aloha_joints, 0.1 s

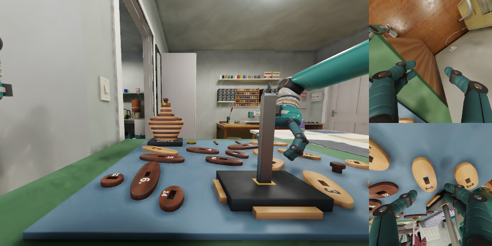R joints 106 61 -97 56 138 -91 165, 551 -269 919, -33 41 -85, -88 -46 12, 53, tips 0 -36 145, 12 35 147, -12 35 147. L joints 80 91 -53 84 -83 95 64, 495 483 974, 0 0 -100, 65 76 0, 57, tips 0 37 146, 12 -36 147, -12 -36 147. Torso joints 433. Base. Head 0 5. Camera 195 0 1034, 100 0 -9, 0 -100 0
[1.404, 1.592, -0.925, 1.467, -1.446, 1.658, 1.121, 0.45, 0.000, 0.037, 0.146, 0.012, -0.036, 0.147, -0.012, -0.036, 0.147, 1.846, 1.070, -1.691, 0.972, 2.409, -1.592, 2.885, 0.42, 0.000, -0.036, 0.145, 0.012, 0.035, 0.147, -0.012, 0.035, 0.147, 0.433, 0.000, 0.000, 0.000, 0.000, 0.087]

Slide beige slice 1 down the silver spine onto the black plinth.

[1.404, 1.592, -0.925, 1.467, -1.446, 1.658, 1.121, 0.45, 0.000, 0.038, 0.146, 0.012, -0.037, 0.147, -0.012, -0.037, 0.147, 1.818, 1.056, -1.681, 0.964, 2.402, -1.561, 2.859, 0.42, 0.000, -0.036, 0.145, 0.012, 0.035, 0.146, -0.012, 0.035, 0.146, 0.433, 0.000, 0.000, 0.000, 0.000, 0.090]
